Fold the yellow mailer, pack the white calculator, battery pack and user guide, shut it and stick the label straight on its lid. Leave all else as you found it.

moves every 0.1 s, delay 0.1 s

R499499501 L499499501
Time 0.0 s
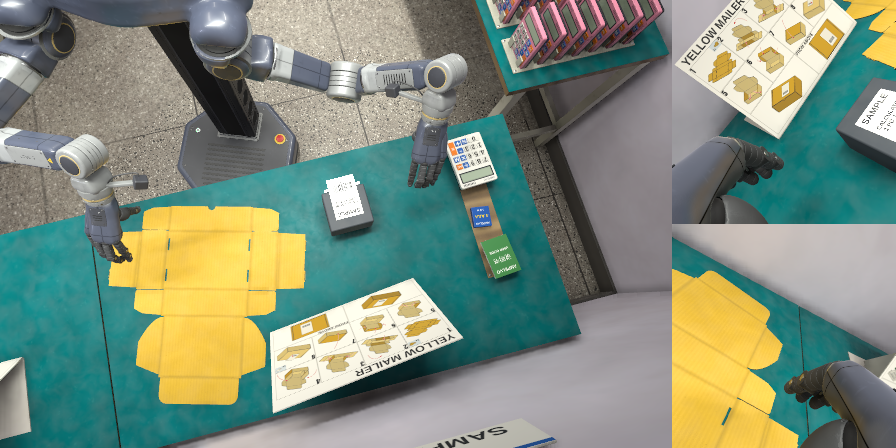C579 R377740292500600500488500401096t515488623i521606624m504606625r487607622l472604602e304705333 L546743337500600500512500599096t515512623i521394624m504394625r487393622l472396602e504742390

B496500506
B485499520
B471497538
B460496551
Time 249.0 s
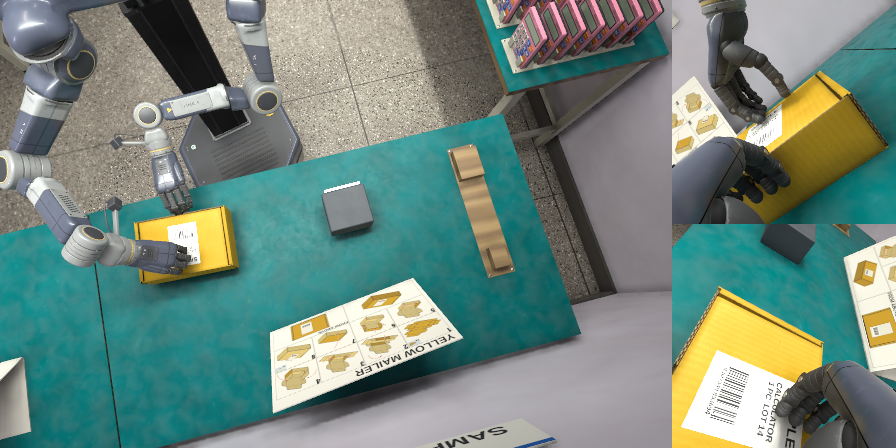C579 R390767283486599501599514494046t515516624i521577625m504577625r488578622l473580609e315732329 L386781323510591461479541589060t514490624i521416625m504414625r488415622l472413609e447762394

R497504521m500500501
R495504525m500501501
R495504526i501503501 Lm500501500
R494504527
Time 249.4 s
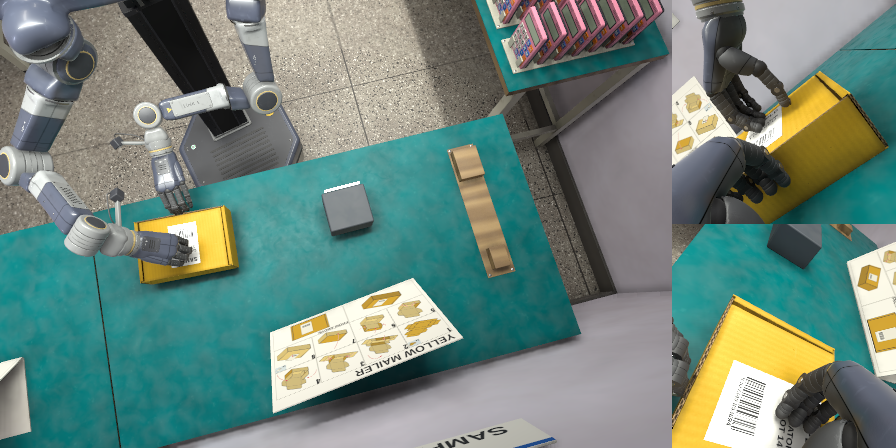C579 R389767289487599500599513493045t515516624i520576625m504576625r488578622l473580609e312735333 L386781323510591461479541589060t514490624i521416625m504415625r488415622l472413609e447762394

R494504527e490505514
R494504527
R495503524501499502500i501502500m500501501
R497496510
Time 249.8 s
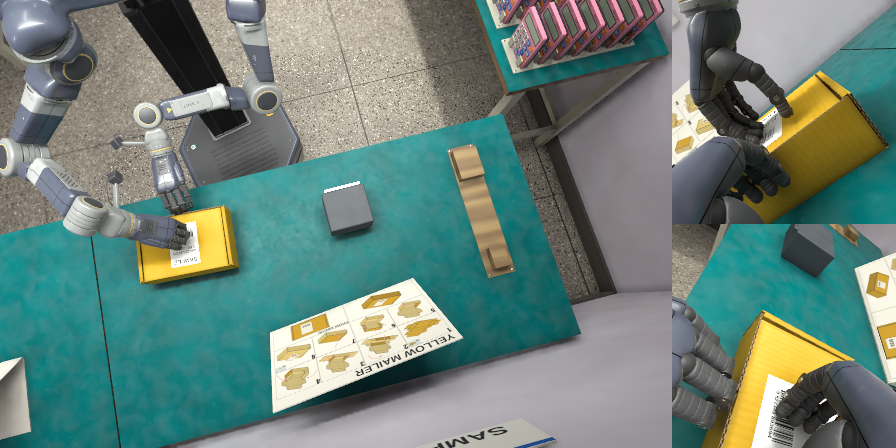C579 R387768300488599500599512493046t515516624i521577625m504577625r488578622l473580609e308738340 L386781323510591461479541589060t514490624i521416625m504416625r488415622l472413609e447762394

R499489493i501502500
R498488475i500500501
R496493465i500499500m500499499
R495499461
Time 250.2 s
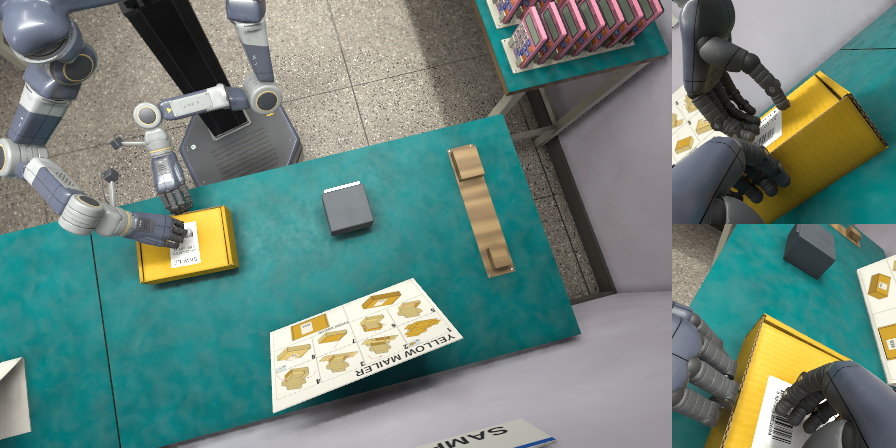C579 R386765297486599501599514494047t515516624i522579626m504578626r488578622l473580609e309736337 L386781323510591461479541589060t514490624i521416625m504416625r488415622l472413609e447762394

R496503464
R498508478e506494491
R499511493
R498507509
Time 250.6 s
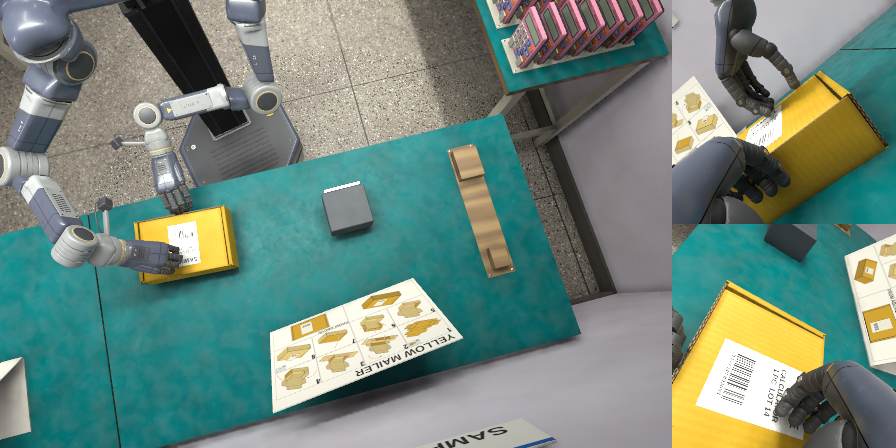C579 R384766282486599502599514494046t515516624i521578625m504577625r488578622l473580609e312732331 L386781323510591461479541589059t514490624i521416625m504416625r488415622l472413609e447762394

R496504520
R495505526
R494505527m500501501
R494504527
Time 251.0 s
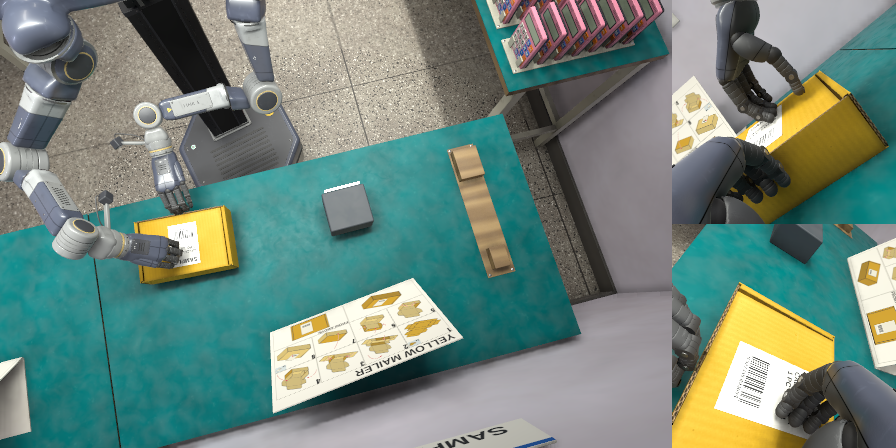C579 R383767288487599501599513494045t515516624i521576625m504576625r488578622l473580609e309735336 L386781323510591461479541589060t514490624i521416625m504416625r488415622l472413609e447762394

R495504527m500502501
R495504527e491505516
R495503524
R500496510i500502501
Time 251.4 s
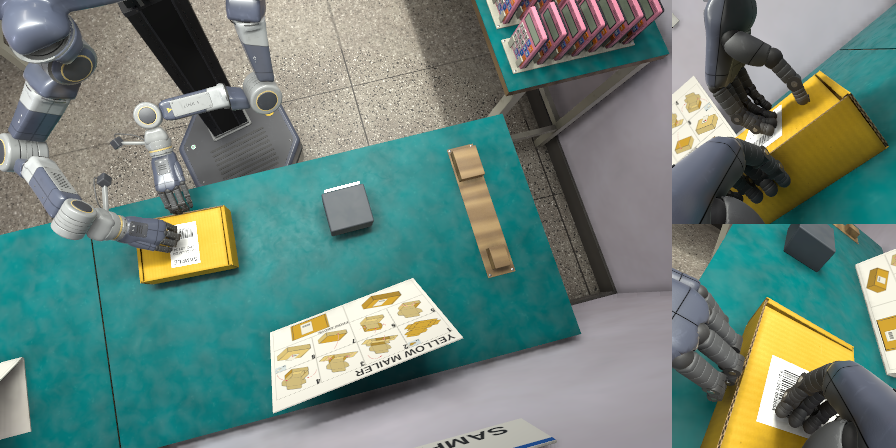C579 R381768299487599500599513493046t515516624i521577625m504577625r488578622l473580609e305738344 L386781323510591461479541589060t514490624i521416625m504416625r488415622l472413609e447762394

R507488494
R519488480i499500500
R529493474i500499500m500499500
R533499472
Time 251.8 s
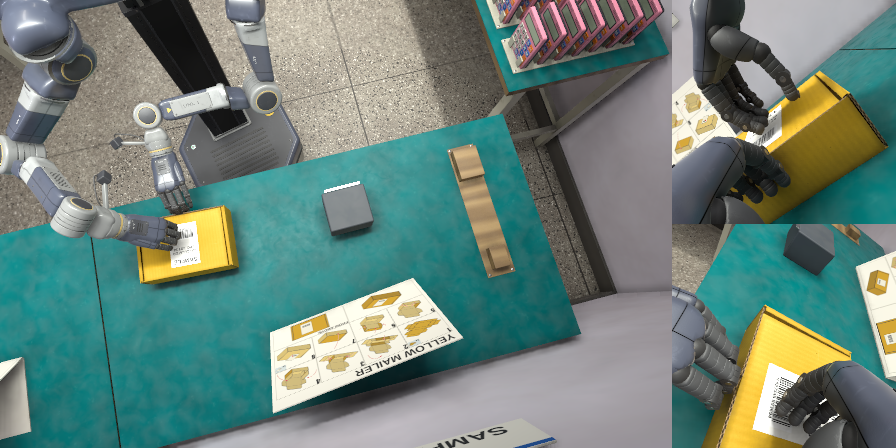C579 R384765296486599501599514494047t515516624i521578626m504578626r488578622l473580609e308735338 L386781323510591461479541589060t514490624i521416625m504416625r488415622l472413609e447762394

R531503473e525490473
R520508482e516494484
R507511494
R499508509
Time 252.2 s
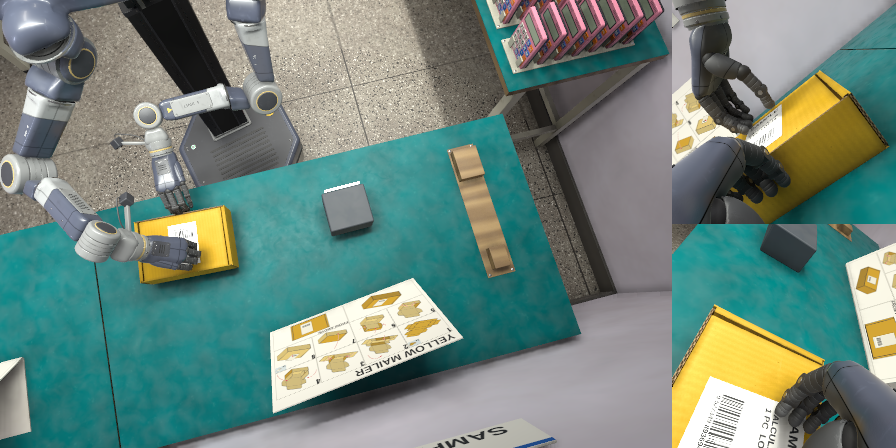C579 R397767285486599502599514494046t515516624i521578626m504577626r488578622l473580609e318732326 L386781323510591461479541589059t514490624i521416625m504416625r488415622l472413609e447762394

R495505520m500501500 Lm500499500
R494505526i500501500
R494505527i501501500
R494505527m500501500
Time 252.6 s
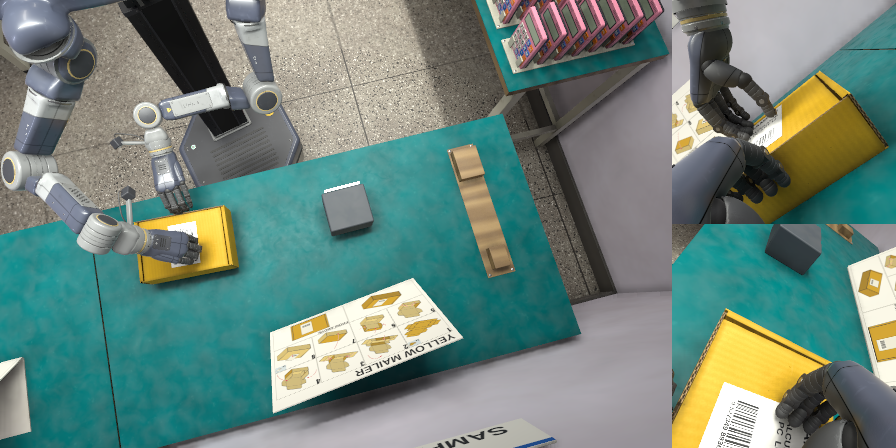C579 R396767290487599501599513493045t515516624i520576626m504577625r488578622l473580609e315735330 L386781323510591461479541589060t514490624i521416625m504416625r488415622l472413609e447762394

R494505527
R494504527i501502500e490506514
R494504526m501502500e491504513
R496504517i501502500
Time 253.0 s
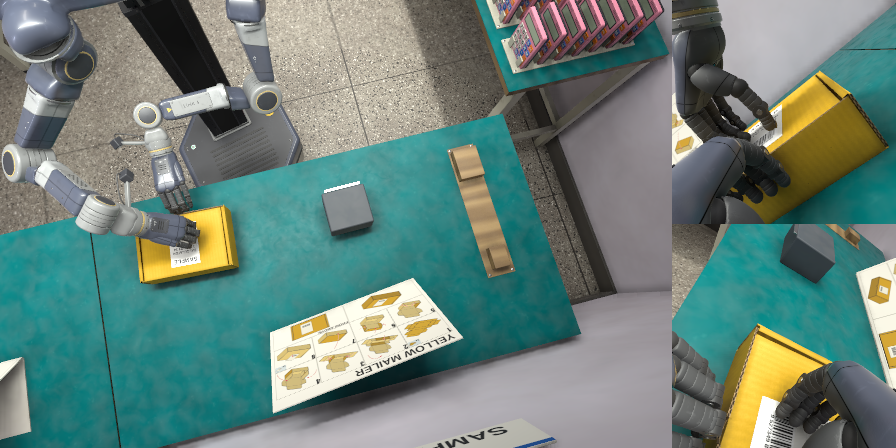C579 R394768301488599500599512493045t515516624i521576625m504577625r488578622l473580609e312738336 L386781323510591461479541589060t514490624i521416625m504416625r488415622l472413609e447762394

hold
R499503504m500501501
Ri501502501
R498500503t500495500i501507501m500506502r500505500l500504500 L500499502
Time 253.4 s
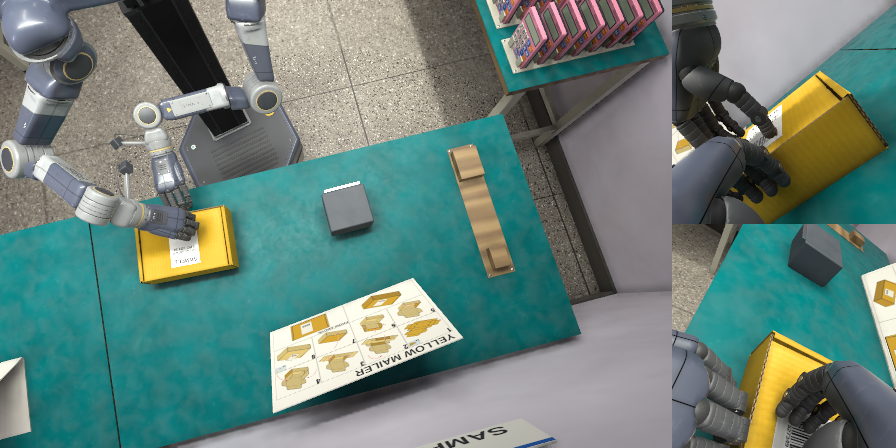C579 R393768304487599501599513494046t515516624i521577625m504578625r488578622l473580609e310739338 L386781323510591461479541589060t514490624i521416625m504416625r488415622l472413609e447762394

R496483501t500487500i501517500m500516501r500513500l500509500 L501495507
R492466499t500484500i501523499m500520501r500516500l500515498 L502489513
R479463494500502498500i500512499m500513499 L508483515
R466472490499503495500i499502500m500503499 L514478514500501500500
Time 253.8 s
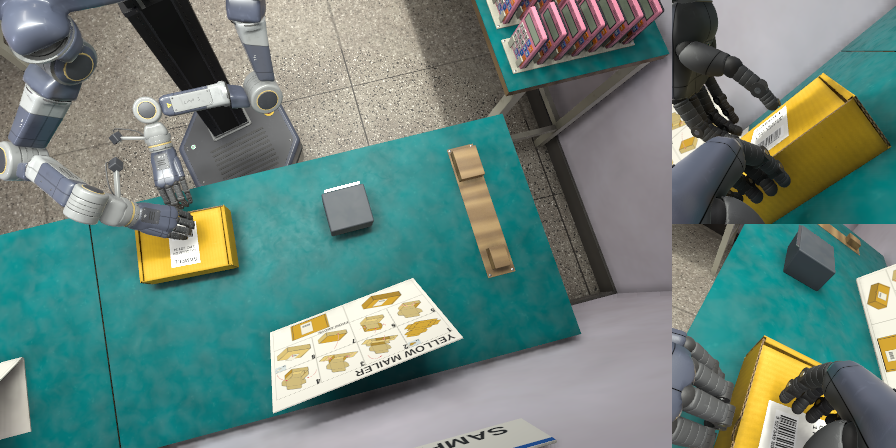C579 R390759303487599501599513494078t515503625i522597625m504595626r488592622l473592608e310735336 L387778326510591461479541589060t514490624i521416625m504415625r488415622l472413609e448762395

R457482487499504494500e478499524 L520476513501502500500e513505509
R454488486499504493500t500499500i499497501m500498500e479502528 L525476512501503500500e515506513
R453492486499505492500i500499500e484506530 L529478510502504500500e515507519
R453494486499505492500i500499500e488507528 L531480510502505500500e514507523
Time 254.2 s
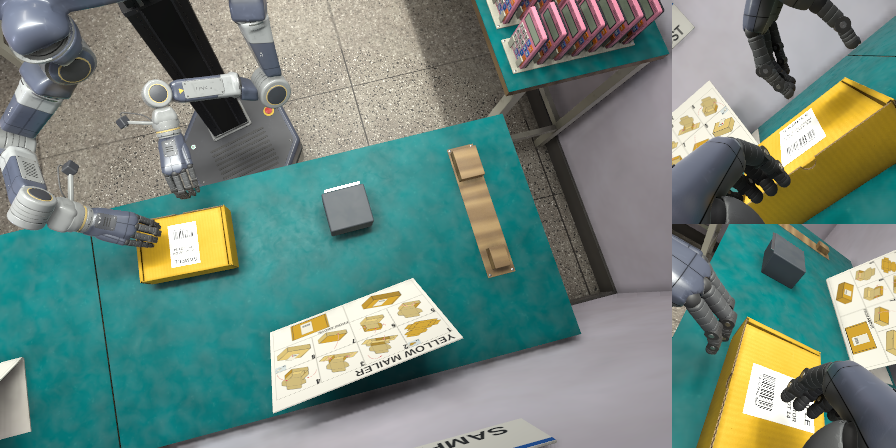C579 R371751297498600500599502487081t515499624i521595626m504595625r488595622l473595607e301735345 L396767331508592461482540590060t514490624i521416625m504415625r488415622l472413609e453765400

R453496487499505492500e491506524 L533482510502506500500
R453498487499505492500e493505521 L533484509502506501500
R453498487498505491500e495503517 L534486508503506501500
R456499488498504492500e496501512 L532488507502506500500
